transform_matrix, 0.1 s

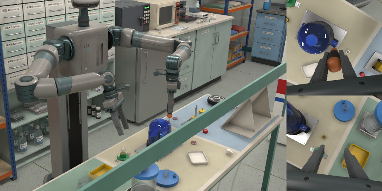R 593 -266 200, 32 11 -94, 34 -94 0, 56. L 624 71 199, 0 -1 -100, -59 81 0, 29. Base. Camera 1623 -1442 1020, -57 73 -38, 78 63 3
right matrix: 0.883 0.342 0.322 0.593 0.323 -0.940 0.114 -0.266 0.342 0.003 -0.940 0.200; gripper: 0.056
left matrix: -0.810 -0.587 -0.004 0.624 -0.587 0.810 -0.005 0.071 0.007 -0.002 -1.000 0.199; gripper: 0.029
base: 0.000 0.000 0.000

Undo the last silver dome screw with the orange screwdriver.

right matrix: 0.883 0.342 0.322 0.593 0.322 -0.940 0.115 -0.266 0.342 0.002 -0.940 0.199
left matrix: -1.000 0.005 -0.006 0.623 0.005 1.000 -0.005 0.070 0.006 -0.005 -1.000 0.200; gripper: 0.019
